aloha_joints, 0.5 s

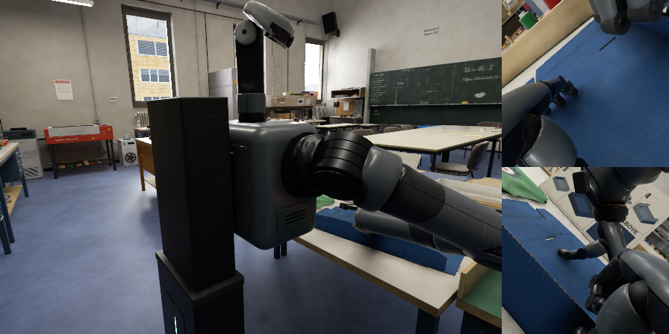R joints 44 53 -75 117 6 -51 75, 541 -26 849, 21 11 -97, 89 39 24, 2, tips 18 21 108, 24 36 72, 6 44 75, -13 40 67. L joints 62 20 -54 50 91 -60 -57, 666 9 799, 1 -1 -100, -13 99 -1, 96, tips 17 37 106, 32 -130 106, 6 -132 107, -21 -131 104. Torso joints 637. Base. Camera -327 -503 1292, 58 79 -22, 80 -59 -2
[1.075, 0.353, -0.944, 0.872, 1.595, -1.043, -0.988, 1.00, 0.017, 0.037, 0.106, 0.032, -0.130, 0.106, 0.006, -0.132, 0.107, -0.021, -0.131, 0.104, 0.764, 0.923, -1.312, 2.038, 0.103, -0.891, 1.302, 0.02, 0.018, 0.021, 0.108, 0.024, 0.036, 0.072, 0.006, 0.044, 0.075, -0.013, 0.040, 0.067, 0.637, 0.000, 0.000, 0.000]

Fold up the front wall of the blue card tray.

[1.087, 0.315, -0.949, 0.798, 1.600, -1.052, -1.020, 1.00, 0.016, 0.036, 0.107, 0.032, -0.130, 0.106, 0.006, -0.126, 0.111, -0.021, -0.131, 0.104, 0.793, 0.885, -1.327, 1.946, 0.119, -0.840, 1.300, 0.00, 0.017, 0.022, 0.107, 0.024, 0.036, 0.072, 0.006, 0.044, 0.075, -0.013, 0.040, 0.066, 0.636, 0.000, 0.000, 0.000]
